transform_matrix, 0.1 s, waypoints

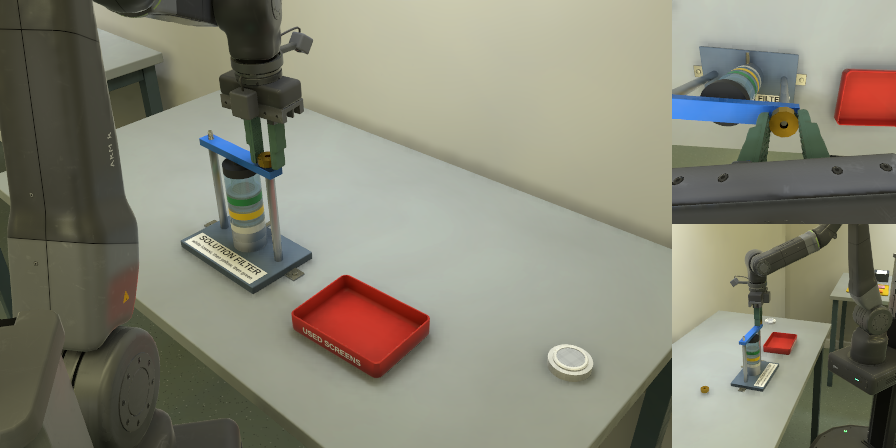R 465 -204 198, 0 0 -100, -69 -73 0, 28. Camera -444 -193 668, 83 -10 -55, -14 -99 -4
matrix: 0.726 -0.688 0.001 0.465 -0.688 -0.726 0.000 -0.204 0.001 -0.001 -1.000 0.198; gripper: 0.028

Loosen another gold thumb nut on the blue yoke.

matrix: 0.783 -0.622 0.000 0.466 -0.622 -0.783 0.000 -0.204 0.000 0.000 -1.000 0.198; gripper: 0.037
